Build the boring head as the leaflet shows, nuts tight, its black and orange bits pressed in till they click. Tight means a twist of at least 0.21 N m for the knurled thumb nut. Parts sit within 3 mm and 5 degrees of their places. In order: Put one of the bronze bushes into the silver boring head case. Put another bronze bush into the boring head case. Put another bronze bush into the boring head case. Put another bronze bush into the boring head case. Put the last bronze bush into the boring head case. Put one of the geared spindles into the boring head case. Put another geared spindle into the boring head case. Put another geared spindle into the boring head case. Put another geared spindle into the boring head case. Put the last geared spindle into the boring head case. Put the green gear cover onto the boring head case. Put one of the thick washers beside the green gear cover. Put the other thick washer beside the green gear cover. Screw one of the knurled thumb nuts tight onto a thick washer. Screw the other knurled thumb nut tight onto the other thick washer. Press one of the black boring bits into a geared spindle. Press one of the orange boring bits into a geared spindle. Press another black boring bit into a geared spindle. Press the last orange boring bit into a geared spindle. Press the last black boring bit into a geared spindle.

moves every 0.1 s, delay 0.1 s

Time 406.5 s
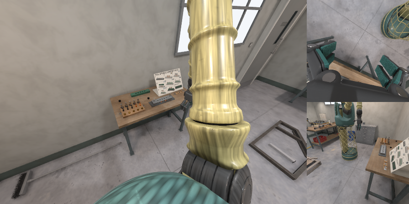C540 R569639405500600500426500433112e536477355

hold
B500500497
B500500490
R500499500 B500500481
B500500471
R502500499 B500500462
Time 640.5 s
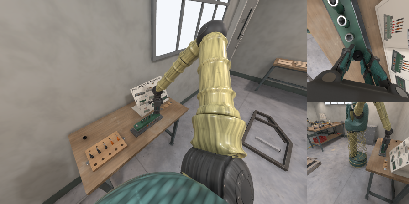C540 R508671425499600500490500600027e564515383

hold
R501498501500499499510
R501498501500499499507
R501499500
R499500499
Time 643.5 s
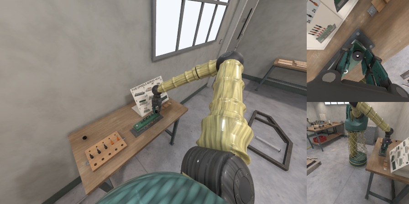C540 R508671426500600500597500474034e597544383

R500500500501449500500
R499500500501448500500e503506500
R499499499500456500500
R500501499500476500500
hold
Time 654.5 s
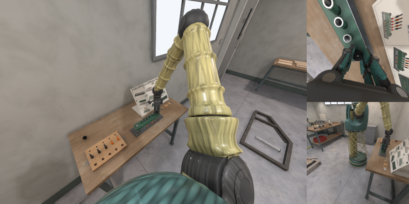C540 R508671425499600500499500600025e542507381

R501498501
R501498501500499499510
R501498501500499500509
hold
hold
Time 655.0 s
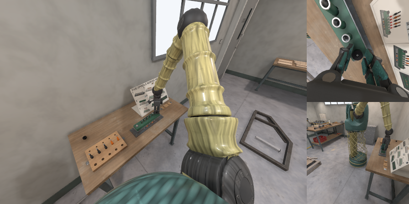C540 R508671426499600500500500600034e540507381

hold
R499500499501486499500e507502502
R499500499501465500500
R500500499500452500500
R501500499499448500500e536513504
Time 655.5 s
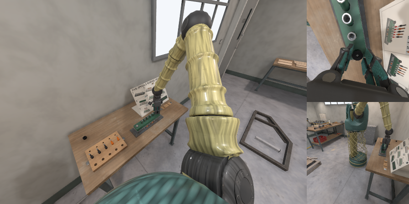C540 R508672426500600500467500595034e545508382

R499499500500447500500
R499499500500448500500e539517503
R499499499500448500500
R500500499500448501500
R500500500500448501500e533519502
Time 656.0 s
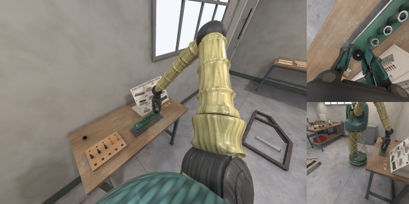C540 R508671426500600500403500525034e563516383

R501500499500448500500
R500500499500447500500e527520501
R498500499500447500500
R499500499500448500500e522518500
R499499499500448500500
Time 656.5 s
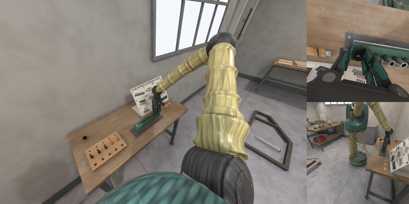C540 R508671426500600500425500434034e578526384

R500500499500448501500e519516499
R499499500500447501500e518516499
R500500499500447500500
R499499499500447500500e511513500
R499499499500448500500
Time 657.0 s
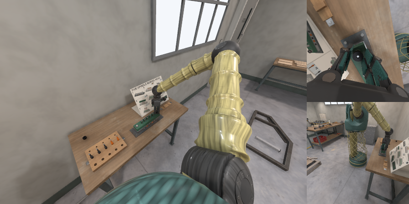C540 R508671426500600500514500401034e587534384

R500499500500448501500e511512499
R499499500500447501500
R500500499500447500500e510511499
R500500499501448500500
R500500499500448501500e508509499
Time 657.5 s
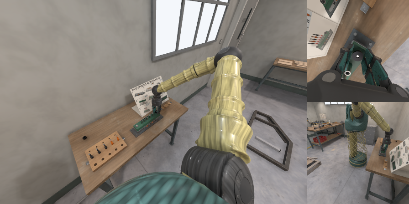C540 R508671426500600500590500456034e593540384

R499500499500461500500
R499501499500482500500
R499500500
R500500500
R500500500500500500466
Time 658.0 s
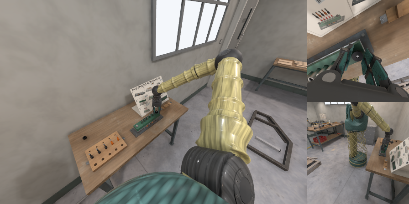C540 R508672426500600500600500500034e594542384

hold
R499499499
hold
R501499500500501500500
R501499500500514500500e502500499
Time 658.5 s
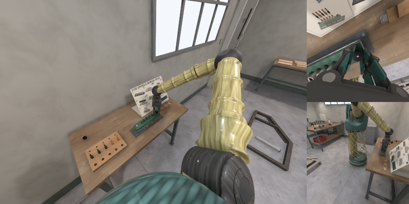C540 R508672425500600500600500500024e594542384

R501499500501534500500
R501499500501548500500e496494500
R501499500500552499500
R501499500500552499500e495492500
R501499500500552499500
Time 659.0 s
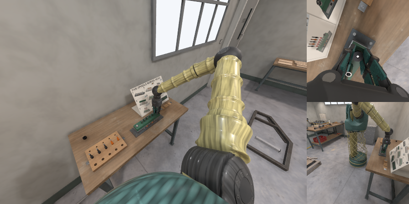C540 R508672426500600500576500435024e592540384

R501499500500553499500e490489501
R500499500500553499500
R500499500500552499500e487488501
R500499500499553499500
R500499500499555499500e485486501
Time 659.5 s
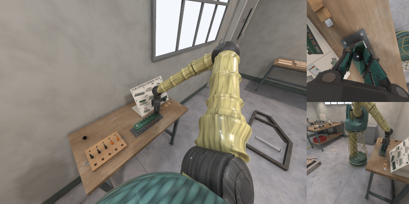C540 R508672426499600501490500400024e588534384

R500499500499555499500
R500499501500555499500e482484501
R500498501500555499500
R500498501500555499500e477482500
R500498501500555499500
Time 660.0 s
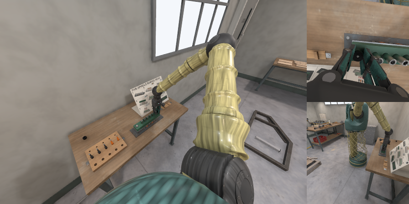C540 R507672425499600500410500456024e578526385

R501498501500555499500e472480499
R501498501500555499500
R501498501500555499500e466480498
R501498501500555499500
R502498501500552499500e464483497
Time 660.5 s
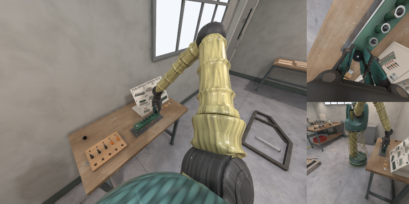C540 R508672425499600500415499553024e564517384

R502498501500546498500
R502498501500540498500e471489497
R502498501500537499500
R502498501500537499500
R502498501500538499500
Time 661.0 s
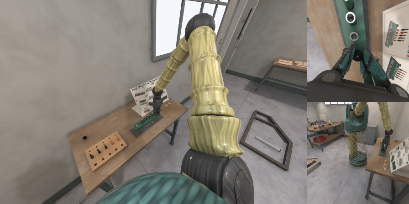C540 R508672425499600500475500597025e549510382

R502497501500534499500
R502497501500521499500
hold
R501497501
hold
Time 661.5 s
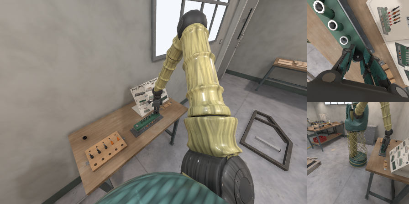C540 R508673425499600500510500599025e540508381

R501497501500503499514
hold
hold
hold
R499497499
